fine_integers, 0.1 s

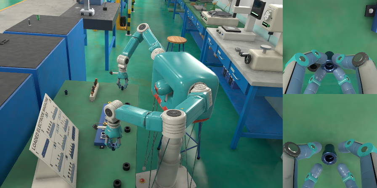R 252 -448 34, 0 2 -100, -89 -45 0, 38, tips 0 -26 123, 25 0 123, 0 25 123, -26 0 123. L 477 256 109, 1 -1 -100, 45 -90 1, 15, tips 0 14 122, 14 0 122, 0 -15 121, -14 0 122. Base. Camera 672 1128 936, -30 -81 -51, -95 31 7
25173,-44757,3386,-26632,16441,185,3780,0,-2579,12282,2524,0,12288,0,2541,12317,-2575,0,12301,47675,25578,10886,30513,7174,87,1542,0,1350,12153,1450,0,12165,0,-1531,12130,-1442,0,12181,0,0,0

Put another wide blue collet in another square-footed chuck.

25186,-44736,3440,-26625,16441,168,2874,0,-1779,12282,1724,0,12288,0,1741,12317,-1775,0,12301,47659,25583,10903,30514,7173,83,100,0,-1285,10116,-2204,0,9014,0,2169,8981,2156,0,9086,20,-2,-4
